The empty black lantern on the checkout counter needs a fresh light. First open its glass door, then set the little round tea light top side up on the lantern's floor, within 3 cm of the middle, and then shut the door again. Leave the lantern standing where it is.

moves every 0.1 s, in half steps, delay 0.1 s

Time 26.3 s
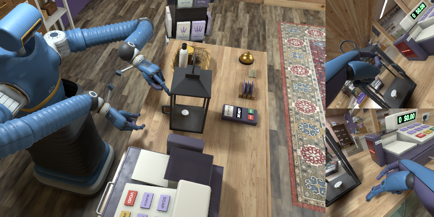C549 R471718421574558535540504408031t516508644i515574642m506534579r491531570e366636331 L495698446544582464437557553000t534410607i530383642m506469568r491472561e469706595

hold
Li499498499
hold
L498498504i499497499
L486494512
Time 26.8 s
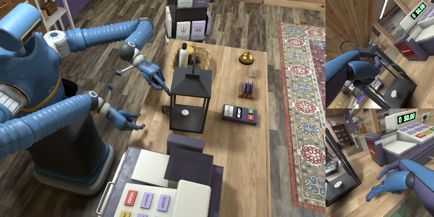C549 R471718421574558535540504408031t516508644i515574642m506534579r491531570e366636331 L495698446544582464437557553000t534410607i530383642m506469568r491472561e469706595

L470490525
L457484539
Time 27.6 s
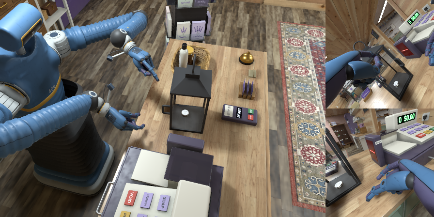C549 R471718421574558535540504409031t516508644i515574642m506534579r491531570e366636331 L482692468541582460442557557000t534410607i529382641m506469568r491472561e456703621

L489488548500510500500
L494490524
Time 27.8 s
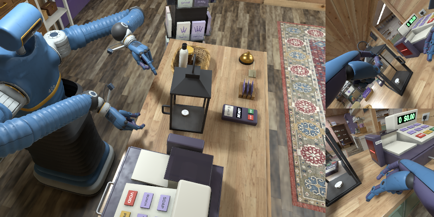C549 R471718422574558535540504408031t516508644i515574642m506534579r491531570e366636331 L480691475540582458445558560000t534410607i529382641m506469568r491472561e451704627

hold
hold
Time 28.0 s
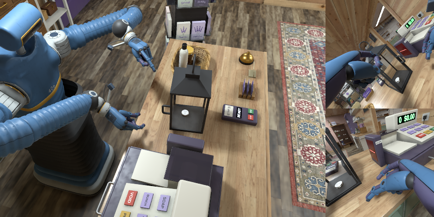C549 R471718422574558535540504409031t516508644i515574642m506534579r491531570e366636331 L480690477539582458445558560000t534410607i529382641m506469568r491472561e450704629

hold
R496496498
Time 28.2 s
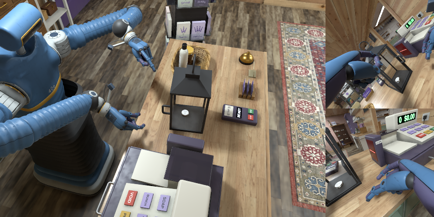C549 R472718421574558535540504409031t516508644i515574642m506534579r491531570e366636331 L480690476539582458445557560000t534410607i529382641m506469568r491472561e450704629

L498496500
L498498502
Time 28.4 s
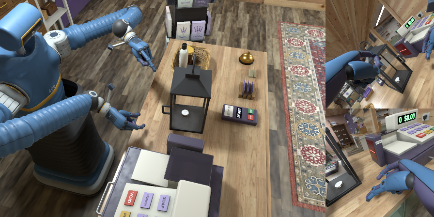C549 R471718421574558535540504409031t516508644i515574642m506534579r491531570e366636331 L480690476539582458445557560000t534410607i529382641m506469568r491472561e450704629

hold
hold
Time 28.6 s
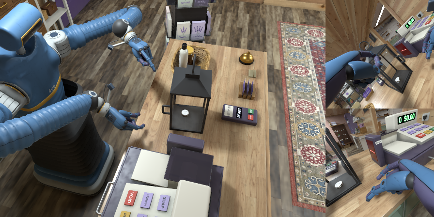C549 R471718421574558535540504408031t516508644i515574642m506534579r491531570e366636331 L480691477539582458445557560000t534410607i529382641m506469568r491472561e450704629

hold
hold
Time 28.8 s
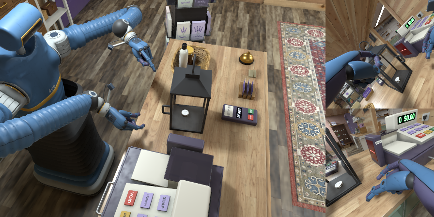C549 R471718421574558535540504408031t516508644i515574642m506534579r491531570e366636331 L480691477539582458445557560000t534410607i529382641m506469568r491472561e450704629

hold
hold
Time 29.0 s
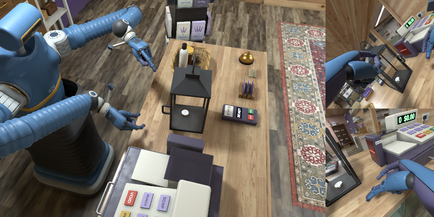C549 R471718421574558535540504408031t516508644i515574642m506534579r491531570e366636331 L480691477539582458445557560000t534410607i529382641m506469568r491472561e450704629

hold
hold
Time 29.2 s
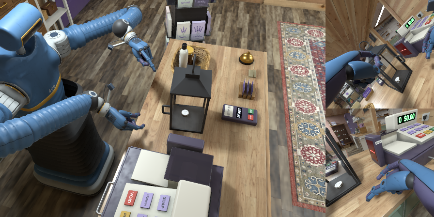C549 R471718421574558535540504408031t516508644i515574642m506534579r491531570e366636331 L480691477539582458445557560000t534410607i529382641m506469568r491472561e450704629

hold
hold
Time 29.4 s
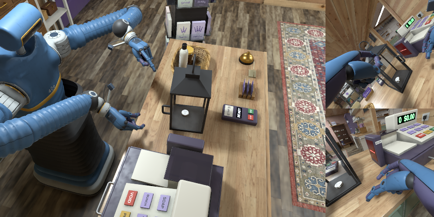C549 R471718421574558535540504408031t516508644i515574642m506534579r491531570e366636331 L480691477539582458445557560000t534410607i529382641m506469568r491472561e450704629

done
